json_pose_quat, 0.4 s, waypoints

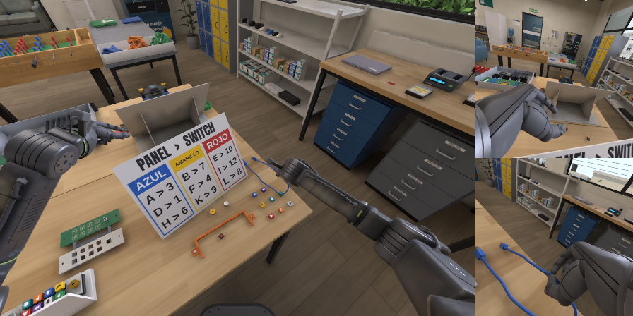R 601 -172 75, 22 29 -93, 80 -61 0, 0, tips 14 30 91, 16 43 92, 5 37 55, -9 35 49, -18 35 45. L 532 320 349, 60 -51 -62, -65 -76 0, 12, tips 13 -22 104, 13 -57 105, 6 -37 62, -8 -34 55, -18 -33 50. Base. Head 0 48. Camera 132 1 689, 67 0 -75, 0 -100 0
{"right": {"position": [0.601, -0.172, 0.075], "rotation": [0.083, -0.881, -0.436, -0.165], "gripper": 0.000, "thumb": [0.014, 0.030, 0.091], "index": [0.016, 0.043, 0.092], "middle": [0.005, 0.037, 0.055], "ring": [-0.009, 0.035, 0.049], "little": [-0.018, 0.035, 0.045]}, "left": {"position": [0.532, 0.320, 0.349], "rotation": [0.152, 0.844, -0.308, 0.411], "gripper": 0.012, "thumb": [0.013, -0.022, 0.104], "index": [0.013, -0.057, 0.105], "middle": [0.006, -0.037, 0.062], "ring": [-0.008, -0.034, 0.055], "little": [-0.018, -0.033, 0.050]}, "base": [0.000, 0.000, 0.000], "head": [-0.001, 0.839]}

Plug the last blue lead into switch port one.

{"right": {"position": [0.604, -0.171, 0.098], "rotation": [0.085, -0.880, -0.436, -0.170], "thumb": [0.015, 0.037, 0.087], "index": [0.018, 0.036, 0.087], "middle": [0.005, 0.038, 0.053], "ring": [-0.009, 0.036, 0.047], "little": [-0.018, 0.034, 0.044]}, "left": {"rotation": [0.151, 0.844, -0.309, 0.411]}}
